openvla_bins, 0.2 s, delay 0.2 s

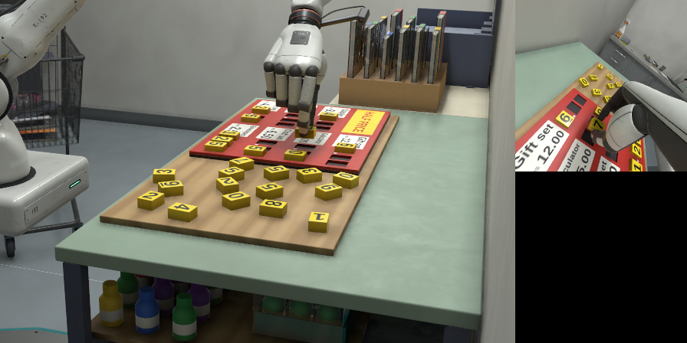R 94 -92 1457, -1 96 28, -23 27 -93, 10, tips 21 45 176, 21 90 178, 9 63 91, -14 60 82, -31 59 74. Base. Camera 1319, 2 -95 -33

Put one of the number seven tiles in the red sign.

128 129 130 128 128 128 0 128 128 128 128 128 128 128 128 128 128 128 128 128 128 128 128 128 128
